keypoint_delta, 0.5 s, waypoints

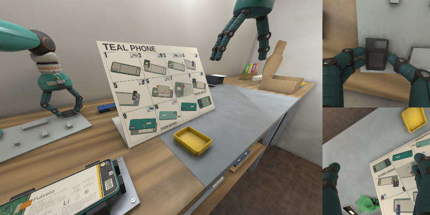R 227 -5 344, 0 100 0, -99 0 -13, 126, tips 0 -75 146, 12 74 147, -12 74 147. L -382 197 392, 0 100 1, -66 0 -76, 40, tips 0 29 145, 12 -28 147, -12 -28 147. Base. Camera 227, 0 43 90, 100 0 0

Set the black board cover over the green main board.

R500500500 L500499500507501508492501491t500493499i500508500m500508500 B500500500
